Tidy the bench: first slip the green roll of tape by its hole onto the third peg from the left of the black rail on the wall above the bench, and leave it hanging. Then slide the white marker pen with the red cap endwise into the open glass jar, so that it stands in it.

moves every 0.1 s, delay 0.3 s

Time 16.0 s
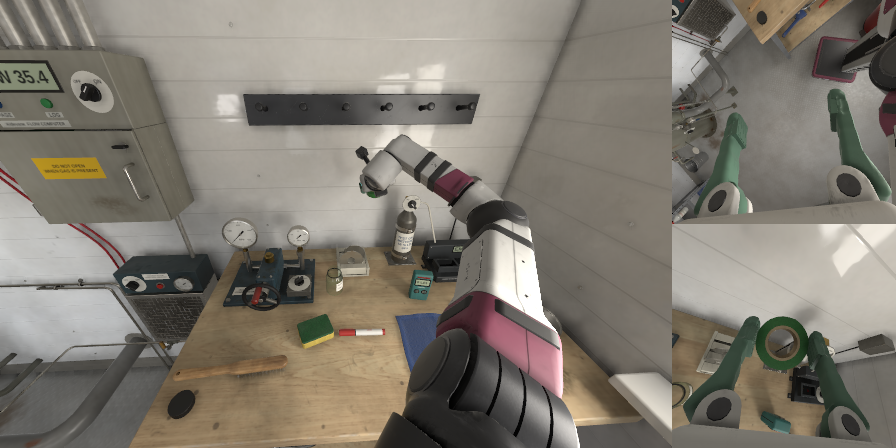C531 R530563420509547588595470506059e570550333 L412533209500593536595511470100e423520145 E452531

R483461499512489492500
R483460499513489492500
R483460499513489491500
R483461499513489491500
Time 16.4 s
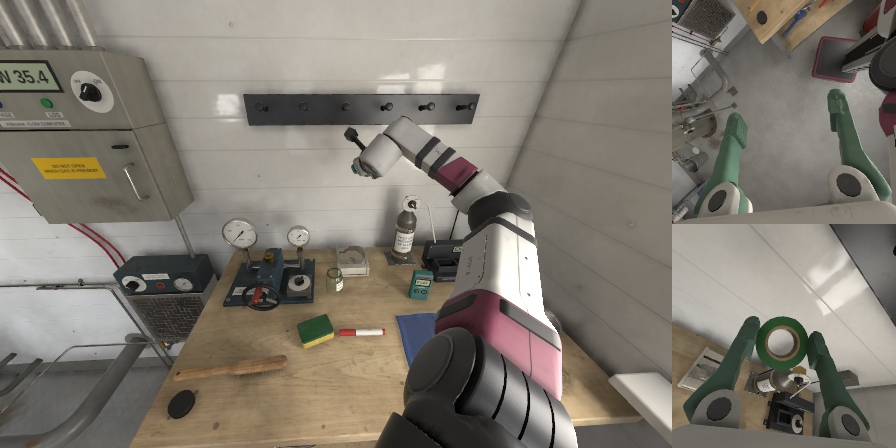C531 R524548421500533595589457515059e569546333 L412533209500593536595511470100e424520145 E452531

R483463500513490492500
R484463501514490493500
R485464504515491493500
R486465505515492493500
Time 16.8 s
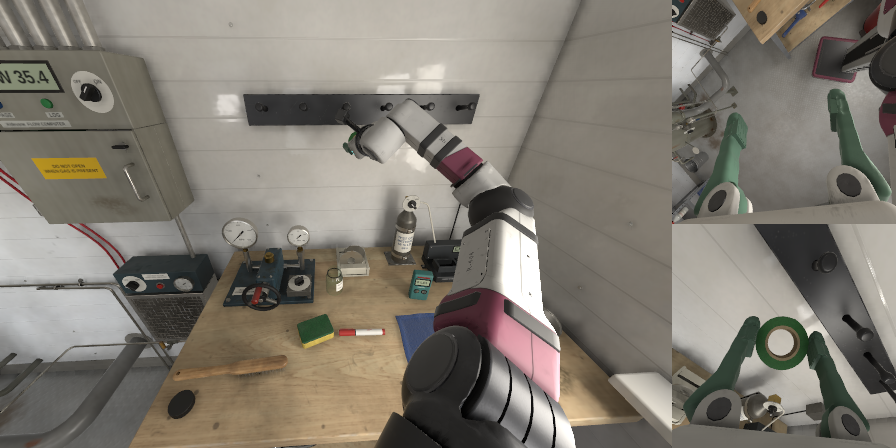C531 R515528420486513598578441519059e568544333 L412533209500593536595511470100e423520145 E452531

R488470507514493494500
R491475507512494496500
R494484505508497498500
R497491503505498499500
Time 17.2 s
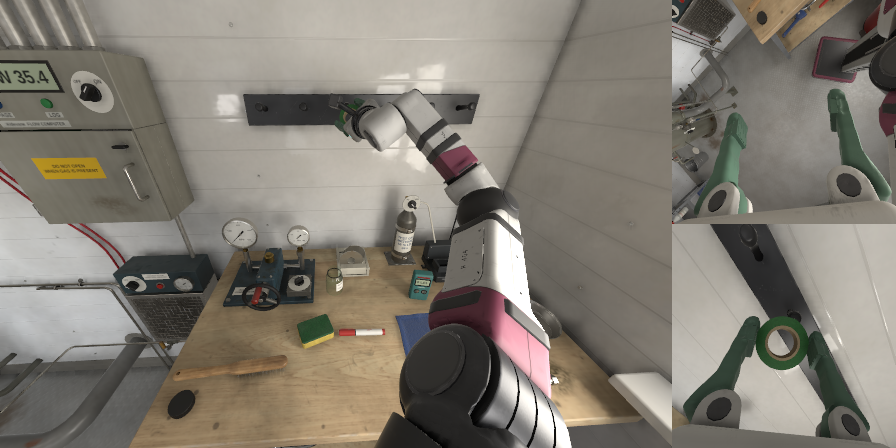C531 R509515421475497597570430516059e565545335 L412533209500593536595511470100e423520145 E452531

R499496501
R500499500
hold
hold
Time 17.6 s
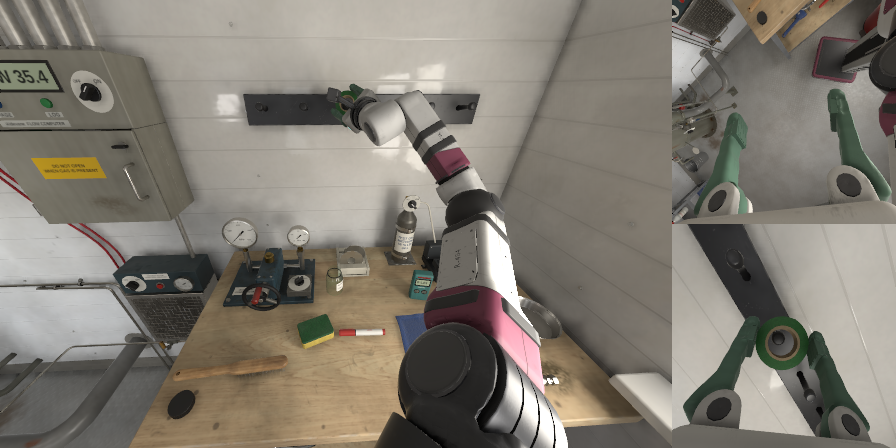C531 R507507424468485594566425511059e561547337 L412533209500593536595511470100e424520145 E452531

R500500501
R500501505
R500501509
R501502516
R501503521
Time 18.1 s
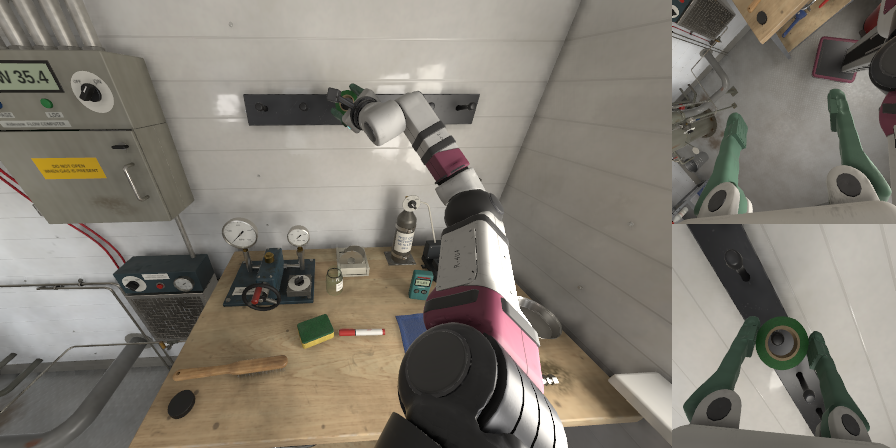C531 R507507424468485594566425510059e561547338 L412533209500593536595511470100e423520145 E452531

R501504522
R501504521
R501504519
R501504517
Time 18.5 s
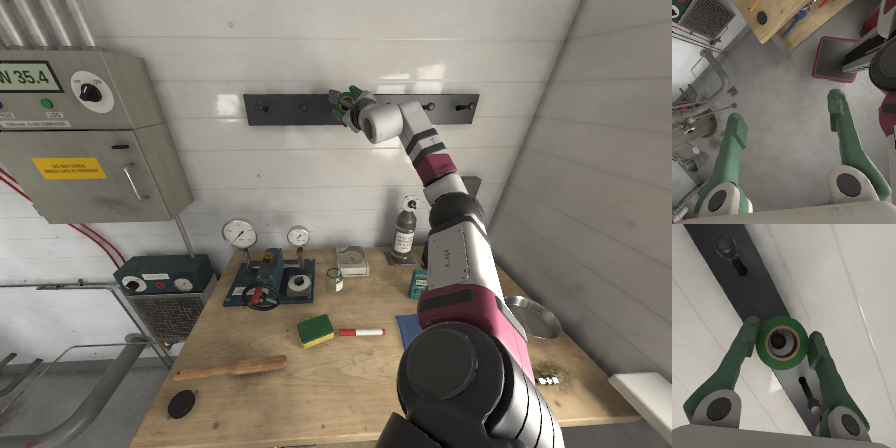C531 R507507430468485593566425511059e555550341 L412533209500593536595511470100e423520145 E452531

R500505516
R500507515
R499506511
R499504507500500499500
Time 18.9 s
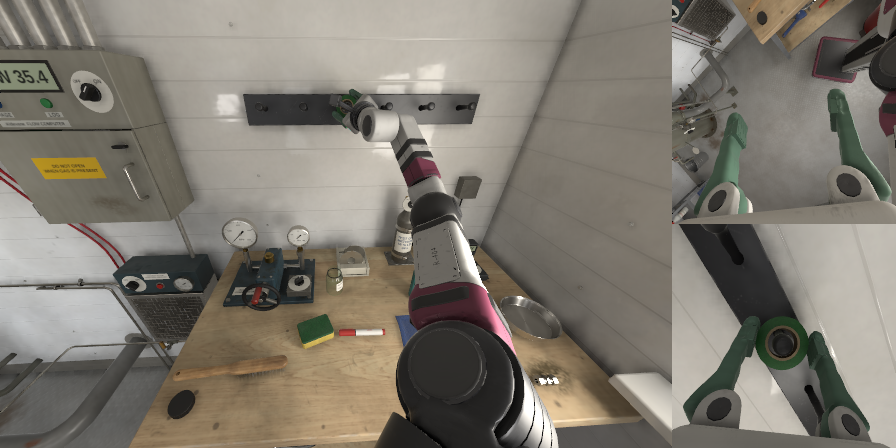C531 R507510439468485593566425511059e548551343 L412533209500593536595511470100e423520145 E452531

R500501503
hold
hold
hold
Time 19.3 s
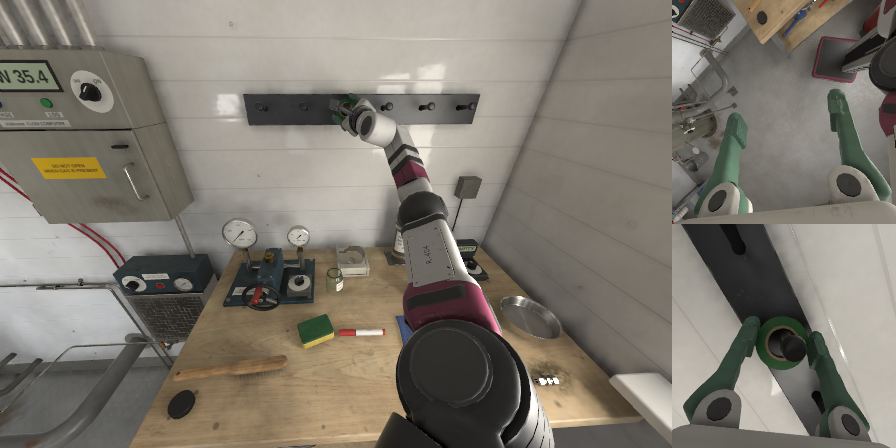C531 R507512444468485593565425511059e542551344 L412533209500593536595511470100e424520145 E452531

R500500500500500500521
hold
hold
hold
hold
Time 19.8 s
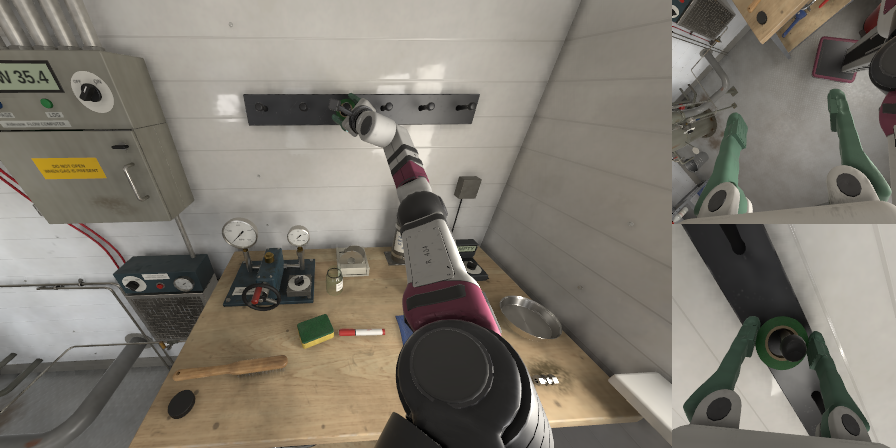C531 R507512445468485593565425511059e541551345 L412533209500593536595511470100e423520145 E452531

hold
hold
hold
hold
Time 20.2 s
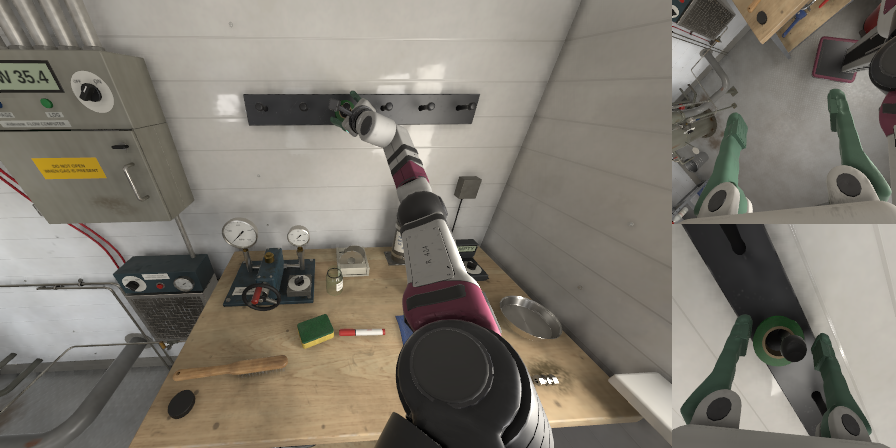C531 R507512445468485593565425511079e542551345 L412533209500593536595511470100e424520145 E452531

R503502495
R506504488
R512508478
R515512469
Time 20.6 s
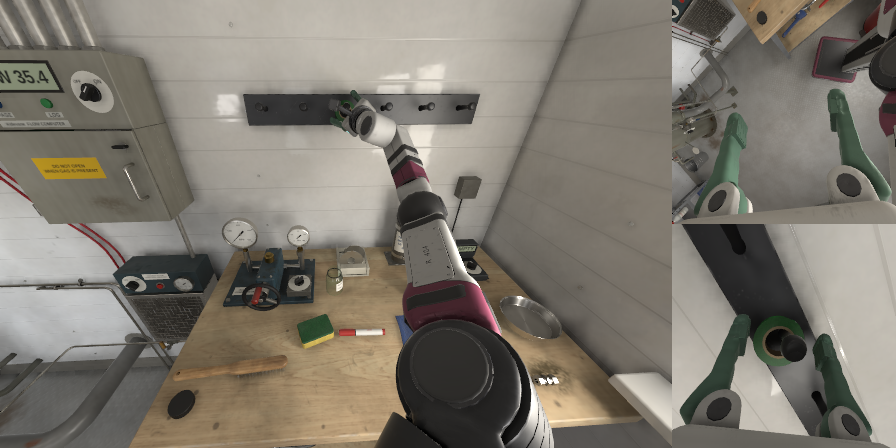C531 R507512445468485593565425511080e542551345 L412533209500593536595511470100e424520145 E452531

R513516465499499500500
R508521467497499500497
R496530474493498498500
R484538482488497496495
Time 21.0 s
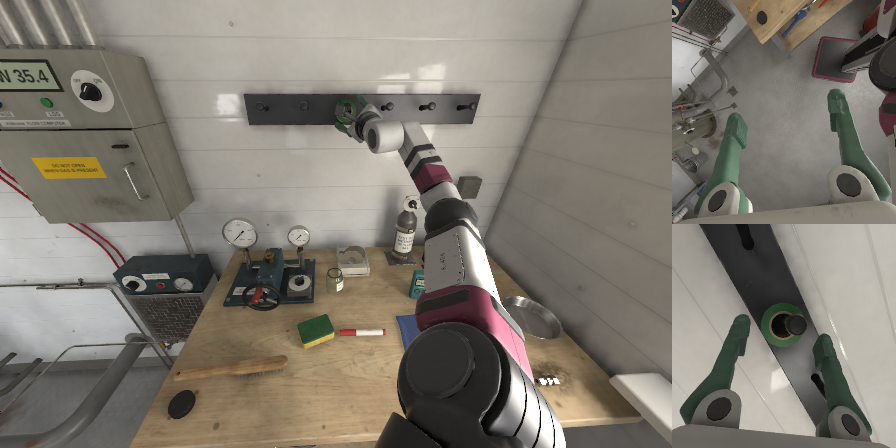C531 R511516436468485594565425510080e558553340 L412533209501593536595511470100e424520144 E452531

R479546487485497495500
R479550490483496495496
R482551488483494495500
R486549484483493495497
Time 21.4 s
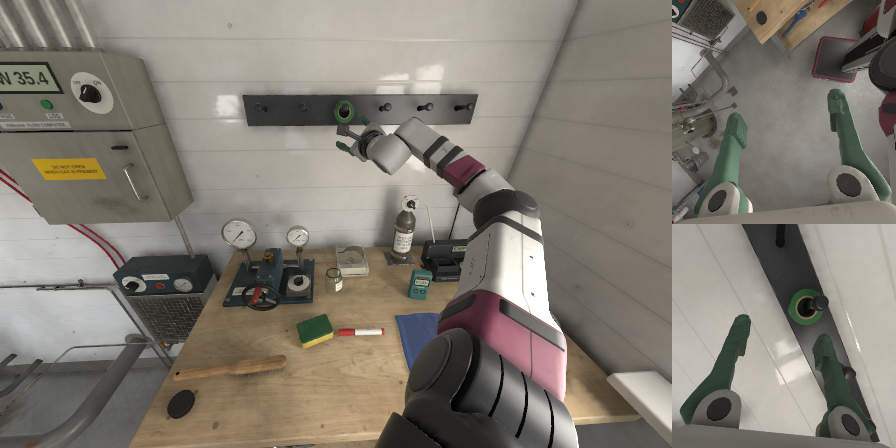C531 R510528425465495594563425519077e570545333 L412533209500593536595511470100e423520145 E452531

R490548481483493494500
R491548478483492494497
R492548477484492495500
R494548476484492495500
